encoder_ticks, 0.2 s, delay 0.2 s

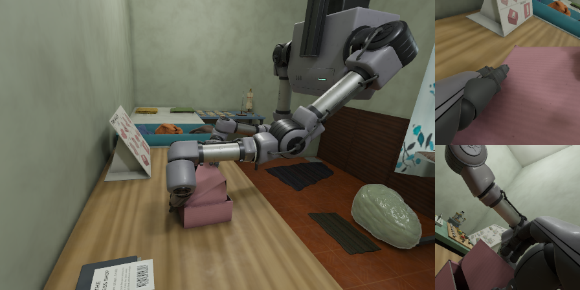R joints -11 3 113 83 -64 -75, 409 -45 924, 34 68 -65, 29 58 76, 46, tips 16 16 124, 23 78 125, 5 77 125, -11 40 66, -27 38 60. L joints 36 -10 50 35 -97 -22, 487 35 846, -71 -25 -65, -56 76 32, 31, tips 56 -104 75, 31 -146 93, 5 -153 102, -20 -145 98, -44 -123 85. Torso joints 678. Base. Camera 669 690 1256, -33 -89 -31, -94 32 6
1925,2077,3333,2988,1317,1195,46,16,16,124,23,78,125,5,77,125,-11,40,66,-27,38,60,2463,1937,2620,2451,944,1792,31,56,-104,75,31,-146,93,5,-153,102,-20,-145,98,-44,-123,85,678,0,0,2048

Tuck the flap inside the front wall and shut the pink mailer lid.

1992,2071,3282,2949,1194,1209,48,12,14,124,23,78,125,5,78,125,-11,41,66,-27,38,60,2461,1936,2621,2451,940,1787,29,57,-103,75,30,-141,98,5,-153,102,-20,-145,97,-44,-124,84,678,0,0,2048
